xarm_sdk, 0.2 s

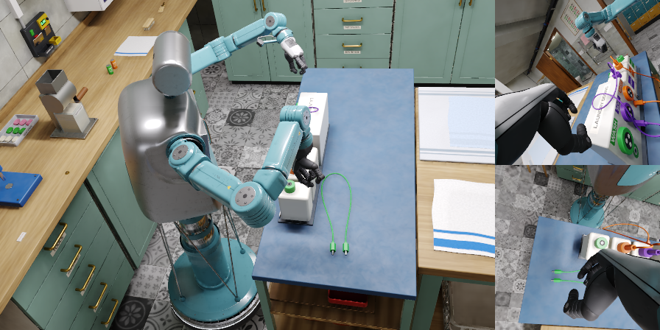R 401 -400 1121, 35 -68 -64, -31 56 -77, 14, tips 17 26 107, 17 67 107, 6 44 74. L 543 141 1131, 9 -33 -94, -24 91 -34, 14, tips 17 -27 107, 17 -68 107, 6 -44 74. Base. Camera 97 -1296 2158, 9 71 -69, 95 -27 -15
right.set_servo_cartesian([401.1, -400.2, 1121.0, -129.7, -0.9, -152.1])
right.set_gripper_position(126)
right.move_thumb(16.9, 26.2, 106.5)
right.move_index(17.3, 67.4, 107.5)
right.move_middle(6.0, 43.6, 74.5)
left.set_servo_cartesian([543.5, 141.2, 1130.9, -160.1, 0.0, -165.3])
left.set_gripper_position(125)
left.move_thumb(17.4, -26.9, 106.7)
left.move_index(17.4, -67.9, 107.2)
left.move_middle(6.4, -44.1, 73.7)
base.move(0.0, 0.0, 0.0)

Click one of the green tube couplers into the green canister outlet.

right.set_servo_cartesian([401.0, -399.4, 1121.4, -129.7, -0.9, -152.1])
right.move_thumb(16.6, 25.4, 106.9)
right.move_index(17.3, 67.7, 107.3)
right.move_middle(5.9, 43.6, 74.4)
left.set_servo_cartesian([543.6, 142.0, 1130.7, -160.2, -0.1, -165.3])
left.move_thumb(17.2, -26.8, 106.7)
left.move_index(17.4, -67.8, 107.2)
left.move_middle(6.5, -44.1, 73.8)
base.move(2.7, -30.4, 4.4)
